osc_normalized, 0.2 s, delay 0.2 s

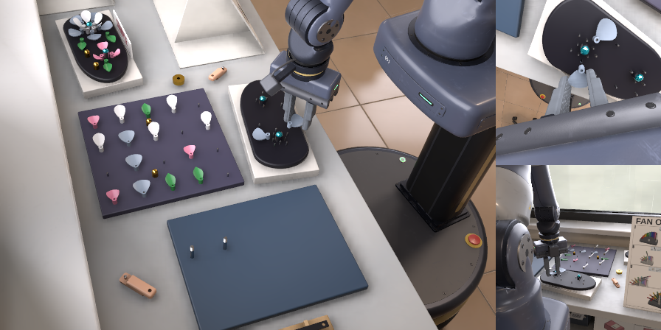R 398 8 73, -3 0 -100, 54 -84 -1, 26. Base. Camera 863 580 815, -35 -53 -77, -88 47 7

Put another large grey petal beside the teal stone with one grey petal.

[-0.004, 0.001, -0.016, 0.000, 0.000, 0.000, 0.99, 0.000, 0.000, 0.000]
